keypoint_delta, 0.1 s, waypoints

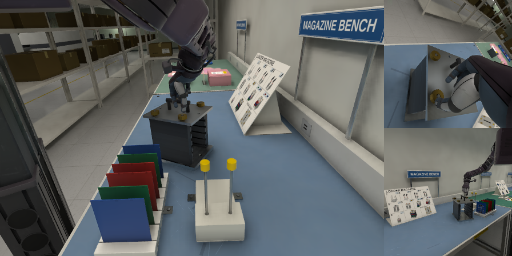R -48 209 590, -1 100 0, -49 0 87, 21, tips 13 16 104, 12 63 105, 5 36 62, -8 34 55, -18 32 50. Base. Camera 415, -2 43 90, 100 6 0

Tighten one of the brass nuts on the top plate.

R507524497502500496498500504t500499500i500500500m500500499l500501500 B500500500
